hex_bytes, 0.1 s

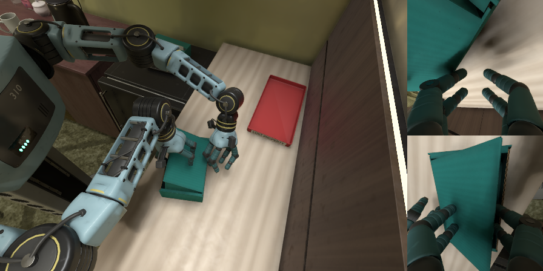R -51 571 281, 22 97 -3, -97 23 13, 56, tips 19 -37 131, 19 35 131, -19 35 131, -19 -37 131. L 79 607 275, -7 87 -50, 88 29 38, 25, tips 19 21 131, 19 -21 131, -19 -20 131, -19 20 131. Base. Camera 1534, 4 84 54, 100 -4 0

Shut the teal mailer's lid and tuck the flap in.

80184281A75980580B97B800800800800800800800800800800800800800800800800800800BB1800800800800800800800800800800800800800800800
